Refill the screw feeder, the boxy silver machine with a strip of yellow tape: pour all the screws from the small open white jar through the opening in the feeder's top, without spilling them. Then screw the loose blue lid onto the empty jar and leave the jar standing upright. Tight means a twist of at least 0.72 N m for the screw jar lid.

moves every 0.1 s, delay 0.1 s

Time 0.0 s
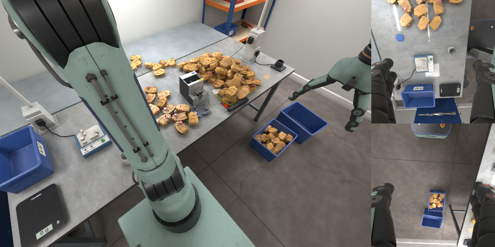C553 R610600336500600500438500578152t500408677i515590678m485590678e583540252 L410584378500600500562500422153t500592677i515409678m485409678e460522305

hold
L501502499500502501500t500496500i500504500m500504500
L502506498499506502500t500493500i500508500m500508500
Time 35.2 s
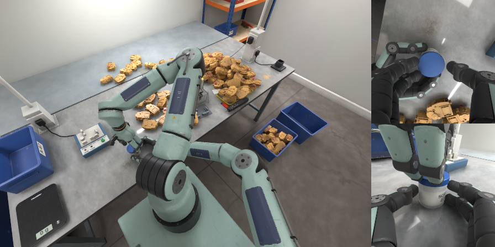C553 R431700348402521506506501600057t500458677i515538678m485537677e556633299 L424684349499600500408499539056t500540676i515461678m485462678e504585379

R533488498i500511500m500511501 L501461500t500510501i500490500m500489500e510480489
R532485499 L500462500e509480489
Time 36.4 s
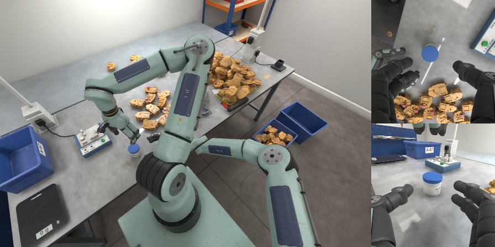C553 R449691347402521505506501600080t500448677i515550678m485550678e571623298 L424662349499600500408499539079t500552677i515450678m485450678e508575373

hold
hold
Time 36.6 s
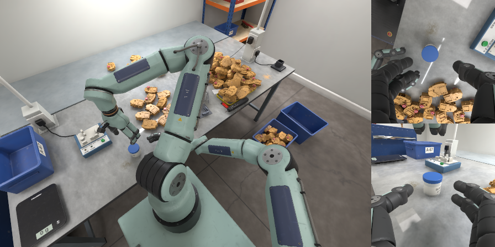C553 R449691347402521505506501600080t500448677i515550678m485550678e571623298 L424662349499600500408499539079t500552677i515450678m485450678e508575373

hold
hold
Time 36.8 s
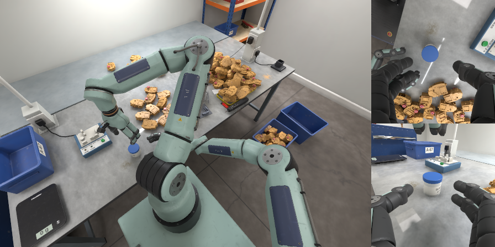C553 R449691347402521505506501600080t500448677i515550678m485550678e571623298 L424662349499600500408499539079t500552677i515450678m485450678e508575373

hold
hold
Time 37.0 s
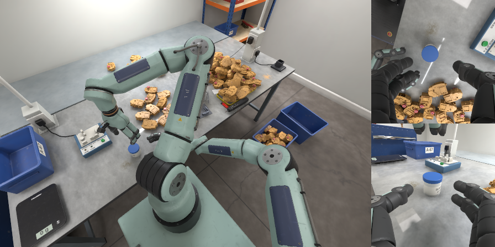C553 R449691347402521505506501600080t500448677i515550678m485550678e571623298 L424662349499600500408499539079t500552677i515450678m485450678e508575373

done
